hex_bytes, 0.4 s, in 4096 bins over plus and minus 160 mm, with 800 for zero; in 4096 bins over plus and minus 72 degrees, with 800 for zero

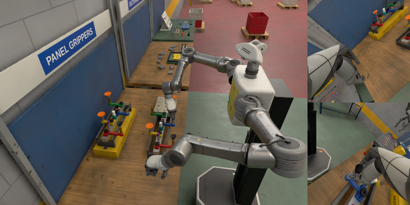R 94 969 1147, 0 100 -1, 14 -1 -99, 6, tips 16 34 133, 17 65 135, 7 49 68, -11 47 60. L -26 801 556, 0 100 0, 92 0 -38, 26, tips 14 -21 134, 16 -80 136, 7 -47 80, -11 -44 71. Base. Camera 1134, -3 58 81, 100 5 0

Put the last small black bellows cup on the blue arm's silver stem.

80B7EF7FD800800800FFF800800800800800800800800800800800800800800800800800800BF1800800800800800800800800800800800800800800800
